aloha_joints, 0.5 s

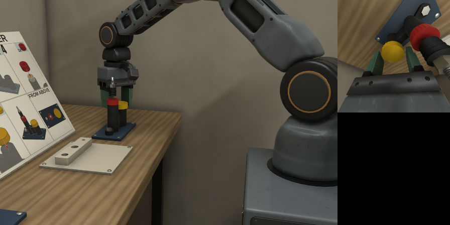R joints 26 42 78 0 60 8, 553 -235 73, 0 0 -100, 56 83 0, 56. Torso joints 487. Camera 186 741 318, 21 -94 -25, -97 -22 3
[0.445, 0.741, 1.353, 0.002, 1.052, 0.145, 0.59, 0.487]

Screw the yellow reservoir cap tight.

[0.445, 0.741, 1.354, 0.002, 1.051, 0.150, 0.08, 0.487]
